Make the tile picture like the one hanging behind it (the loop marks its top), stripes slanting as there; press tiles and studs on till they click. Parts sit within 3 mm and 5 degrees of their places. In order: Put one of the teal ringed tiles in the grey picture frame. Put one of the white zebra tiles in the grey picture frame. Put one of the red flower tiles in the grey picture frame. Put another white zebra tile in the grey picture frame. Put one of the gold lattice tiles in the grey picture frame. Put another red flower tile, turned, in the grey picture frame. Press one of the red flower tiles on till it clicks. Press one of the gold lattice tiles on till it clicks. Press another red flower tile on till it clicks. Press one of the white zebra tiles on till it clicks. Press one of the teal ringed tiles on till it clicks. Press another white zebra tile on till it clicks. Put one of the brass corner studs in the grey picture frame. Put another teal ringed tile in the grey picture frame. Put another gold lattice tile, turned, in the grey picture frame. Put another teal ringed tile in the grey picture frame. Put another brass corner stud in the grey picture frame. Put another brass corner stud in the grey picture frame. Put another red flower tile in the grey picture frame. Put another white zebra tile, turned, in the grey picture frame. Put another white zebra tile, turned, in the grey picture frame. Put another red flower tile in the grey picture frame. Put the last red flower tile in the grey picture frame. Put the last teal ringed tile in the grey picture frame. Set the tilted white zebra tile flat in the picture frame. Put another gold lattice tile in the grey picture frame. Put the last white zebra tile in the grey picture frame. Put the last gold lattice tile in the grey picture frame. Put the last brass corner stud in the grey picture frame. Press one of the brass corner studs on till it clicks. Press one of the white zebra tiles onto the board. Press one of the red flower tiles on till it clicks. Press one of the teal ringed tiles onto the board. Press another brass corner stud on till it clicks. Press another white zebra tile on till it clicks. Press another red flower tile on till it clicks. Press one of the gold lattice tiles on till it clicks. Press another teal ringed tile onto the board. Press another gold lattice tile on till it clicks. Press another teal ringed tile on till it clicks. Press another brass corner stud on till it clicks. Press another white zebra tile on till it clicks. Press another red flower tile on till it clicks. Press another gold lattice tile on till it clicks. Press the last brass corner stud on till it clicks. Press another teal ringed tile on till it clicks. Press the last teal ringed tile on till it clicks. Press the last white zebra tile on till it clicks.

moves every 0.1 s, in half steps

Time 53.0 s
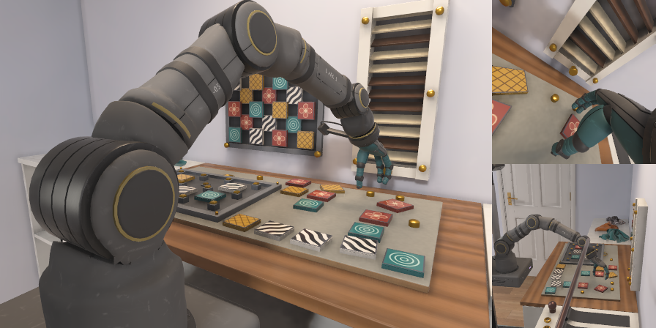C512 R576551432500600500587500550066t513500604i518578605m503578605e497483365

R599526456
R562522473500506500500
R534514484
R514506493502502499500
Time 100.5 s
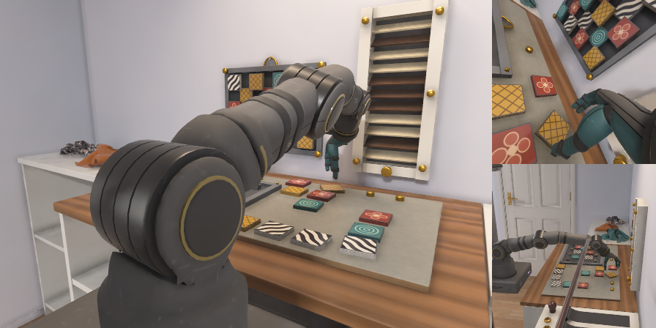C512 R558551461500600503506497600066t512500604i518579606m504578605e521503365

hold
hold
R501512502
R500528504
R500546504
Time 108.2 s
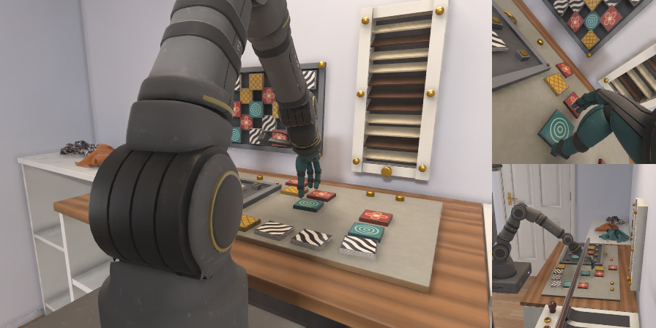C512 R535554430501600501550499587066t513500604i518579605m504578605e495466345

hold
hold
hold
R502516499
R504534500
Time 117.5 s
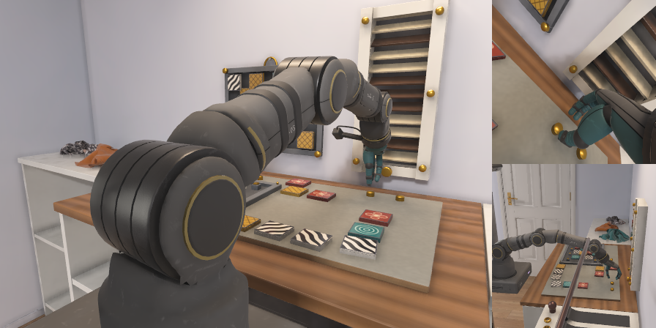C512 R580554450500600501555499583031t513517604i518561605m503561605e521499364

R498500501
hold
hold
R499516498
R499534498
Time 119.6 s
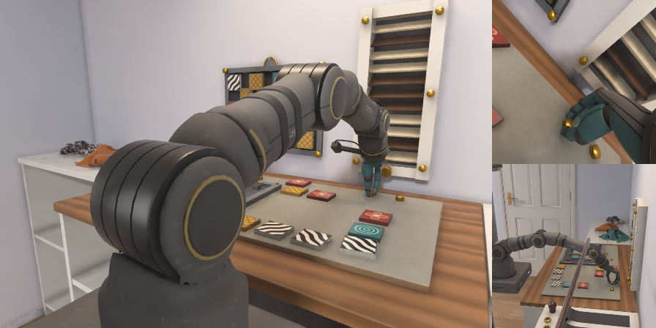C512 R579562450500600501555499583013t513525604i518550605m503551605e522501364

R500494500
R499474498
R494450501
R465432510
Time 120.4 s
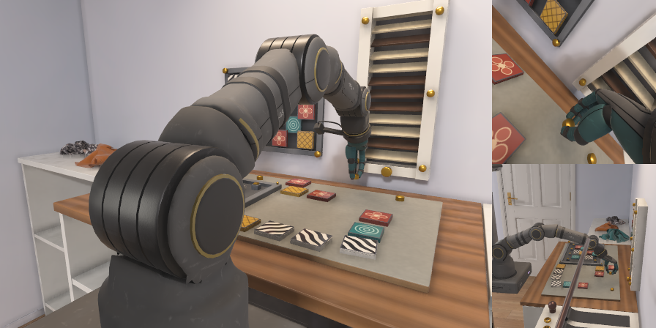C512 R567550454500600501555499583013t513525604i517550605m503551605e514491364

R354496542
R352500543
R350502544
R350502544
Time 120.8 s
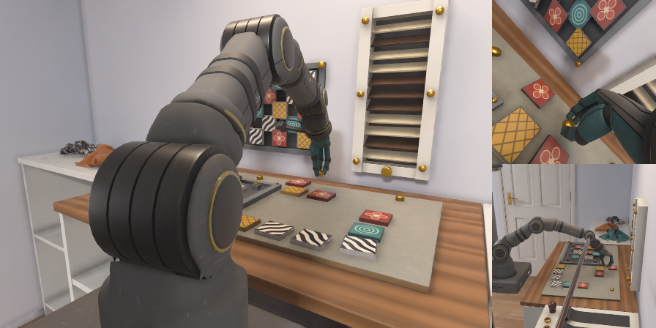C512 R545550460500600501555499583013t513525604i517550605m503551605e502486366

R354500542
R373500535
R396500529
R433500518
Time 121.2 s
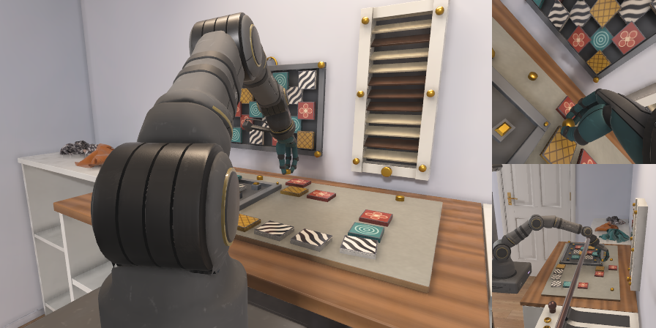C512 R525550466500600501555499583013t513525604i517550605m503551605e492485369

hold
hold
hold
hold
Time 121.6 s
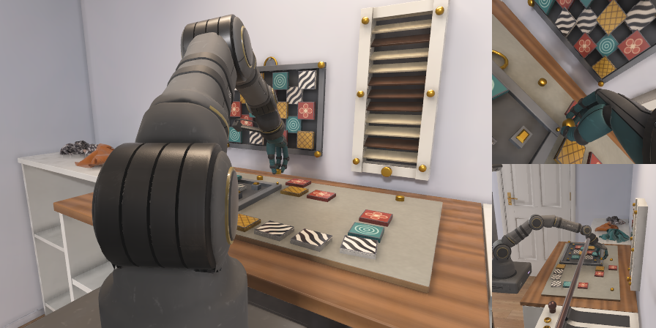C512 R521550467500600501555499583013t513525604i517550605m503551605e490486369

hold
R500512500
R502524499
R502536499
R502538499
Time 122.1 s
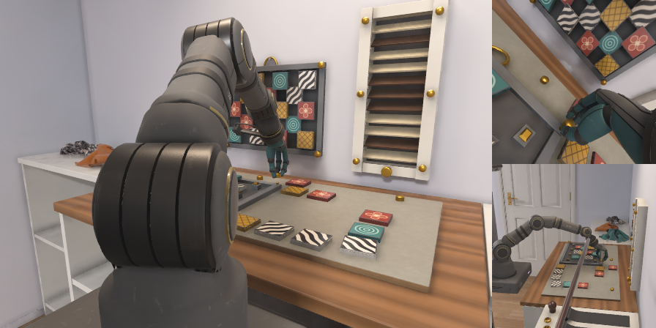C512 R521554467500600501555499583013t513525604i517550605m503551605e490487370

R502532499
R502526499
hold
hold
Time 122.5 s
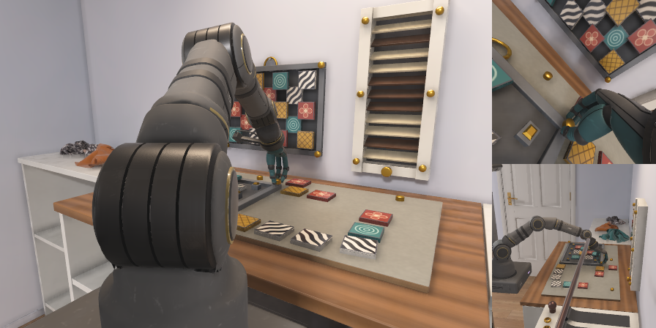C512 R521558467500600501555499583013t513525604i517550605m503551605e490488371

hold
R500500500
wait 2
Rt500506498i500496499m501497499
R502498499t501500500i500501500m500499500
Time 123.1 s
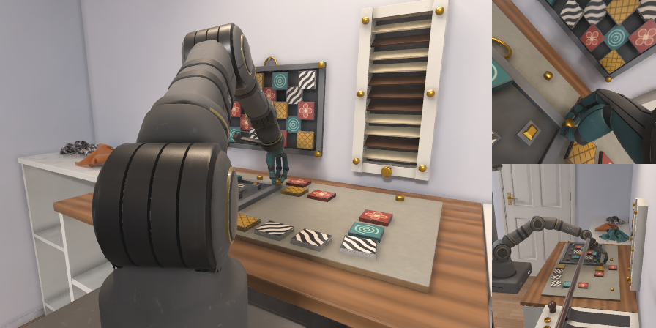C512 R521558467500600501555499583013t513525604i517550605m503551605e490488371

Rt500499500m500501500
R502492499t500499500i500502500m500502500
R505474497t500498500i500502500m500503500
R517452494t500501500i500499500m500500499
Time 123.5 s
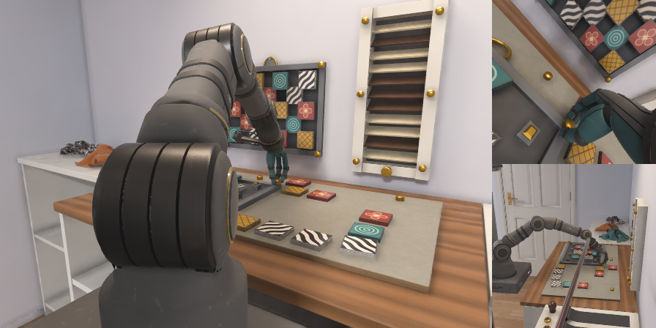C512 R521557467500600501555499583018t513523604i518552605m503553605e490488371

R552446480t500496500i500506500m500506500
R592454466t500495500i500508500m500508500
R626472452
R643486446
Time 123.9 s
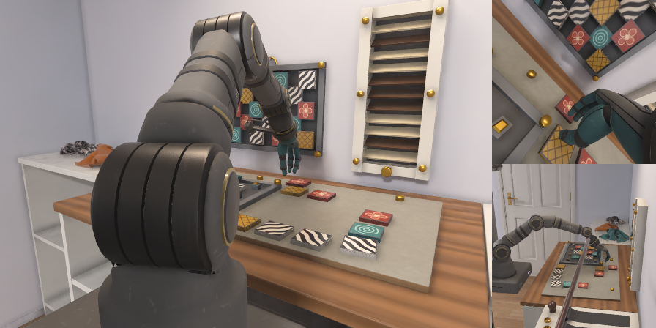C512 R531550464500600501555499583028t513518604i518559605m503560605e495485368

R650494443i500502500
R654498441
R654498441
R654500441
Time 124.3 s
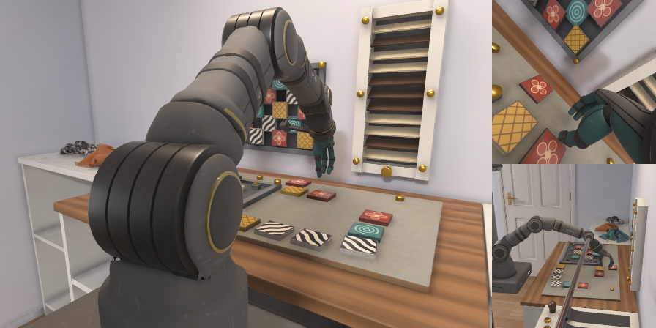C512 R553550456500600501555500583031t513517604i518561605m503561605e506485364

R654500441
R654502441
R652502442
R648508444
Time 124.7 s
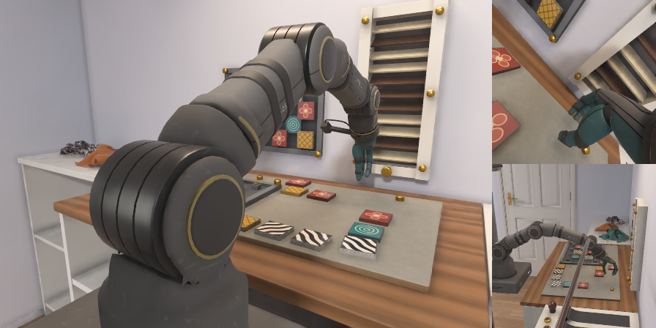C512 R575550447500600500555500583031t513517604i518561605m503561605e518491361

R627516451
R601526461
R565522474
hold
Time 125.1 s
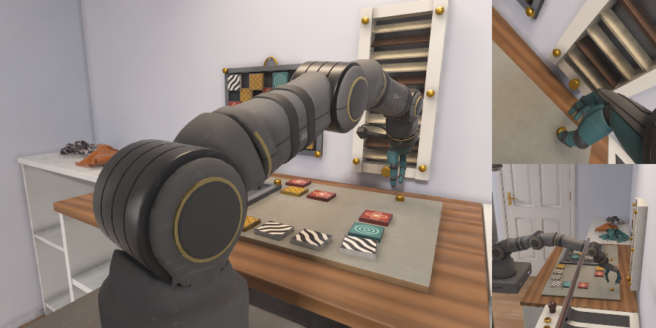C512 R592553441500600500555500583031t513517604i518561605m503561605e527502360

R514506493
hold
hold
hold
hold
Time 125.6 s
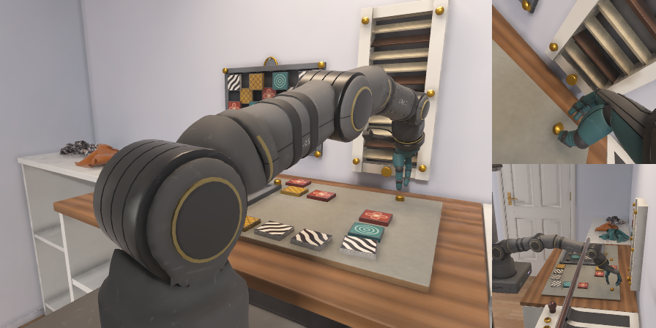C512 R594554440500600501555499583031t513517604i518561605m503561605e528504360

R502516499
R502534499
R502546499
R502546499t500503500i500498500m501497500
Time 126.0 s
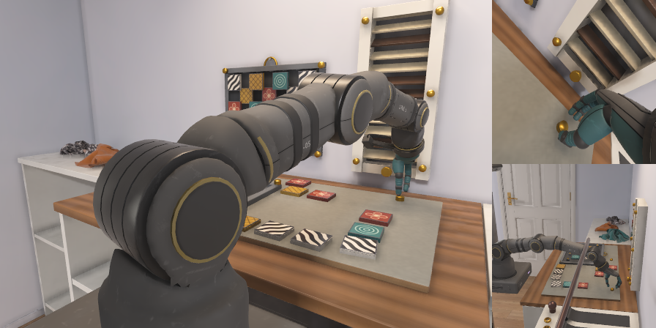C512 R594558440500600501555500583031t513517604i518561605m503561605e528505360

R500532500t500505500i500496500m501495500
R500520500i500496500
Rt500504500i500496500m500495500
R500504500t500504500i500496500m500495500
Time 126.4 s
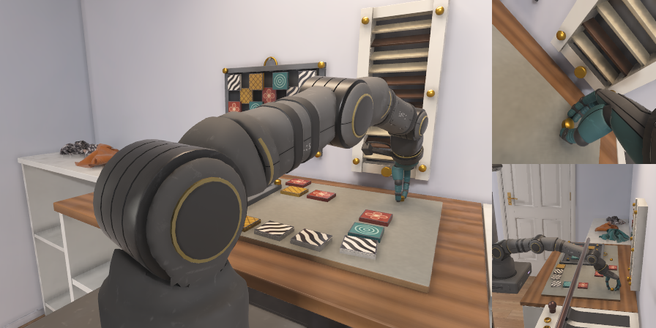C512 R594562440500600501555499583021t513522604i518556605m504555605e529506360

Ri500496500m500495500
Rt500503500i500495500m500495500
Rt500504500i500495500m500495500
Rt500499500i500495500m500501500
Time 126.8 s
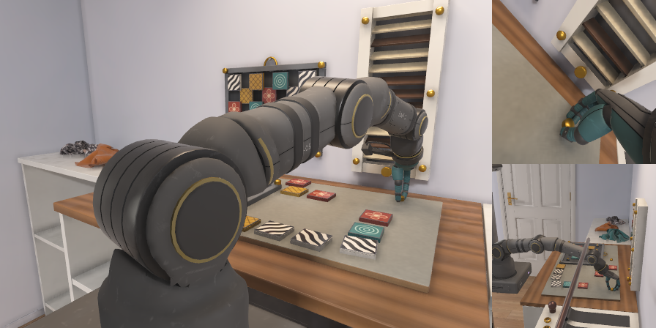C512 R594562441500600501555499583015t513524605i518552606m504551606e529506360

Rt500502500i500499500m500499500
Rt500507498i500497499m500497499
Rt501513496i500495497m500495498
Rt501511497i500495498m500496498
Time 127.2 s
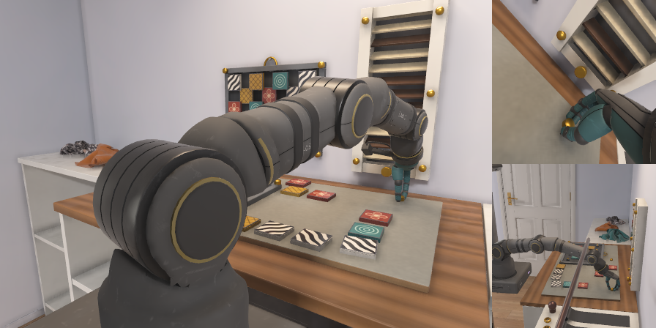C512 R594562441500600501555499583014t513525604i518551605m504551606e529506360

Ri499494498m500495498
hold
R502496499
R499472498
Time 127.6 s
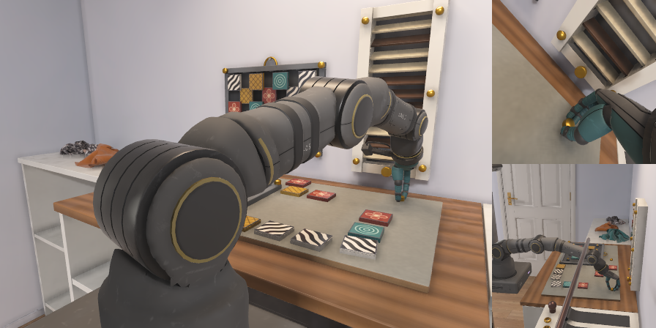C512 R594562441500600501555500583014t513525604i517551605m503551605e529506360

R492448497
R463428491
R427428481
R391444470
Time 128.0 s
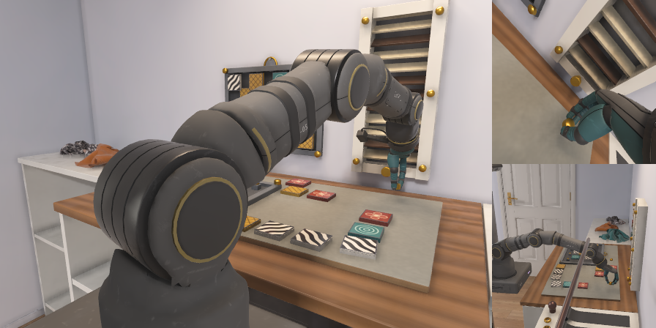C512 R589553439500600501555499583014t513525604i517551605m503551605e526497358

R364466460
R351484455t500511497i500493498
R343498452t500513496
R340502451t500514496i500492497m500494498
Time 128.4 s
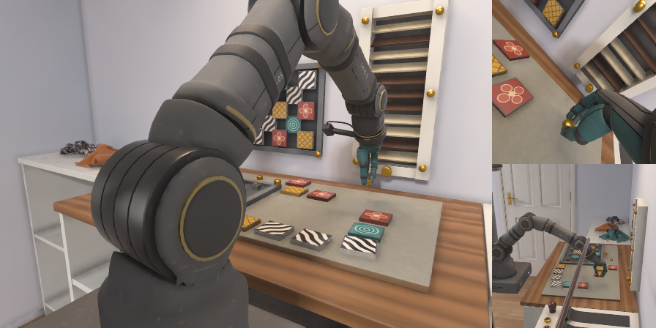C512 R567549433501600501555498583013t513525604i518551605m503551605e514477351

R338504452
R338504452
R339504454t501514496
R339502454
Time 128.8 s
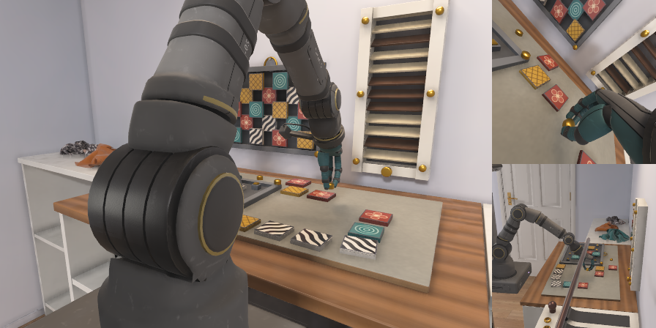C512 R543550427501600501555499583013t512525604i518550605m503551606e499466344

R339502454498500501500
R339502454
R340502456
R340502456
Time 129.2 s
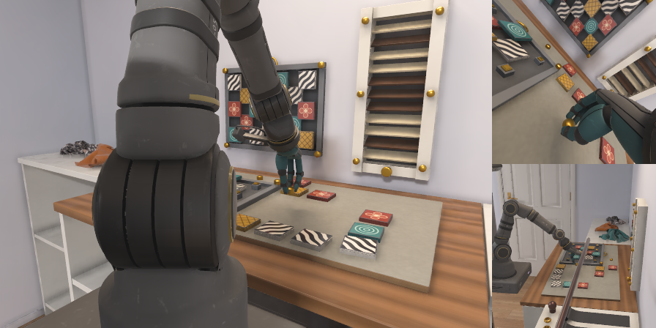C512 R520550420501600501555499583013t512525604i518550605m503551606e486461336

R340502456
R340502456t501512497i499493498
R344500456t501510498i499495499m501495498
R360500462
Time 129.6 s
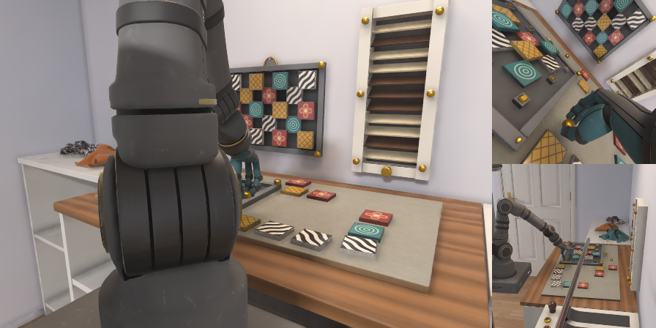C512 R496550413501600501555499583013t513525605i517551605m503551606e483458327

R384500469t501511497i500494498
R421500478t500512496i500493497
R454500486
hold
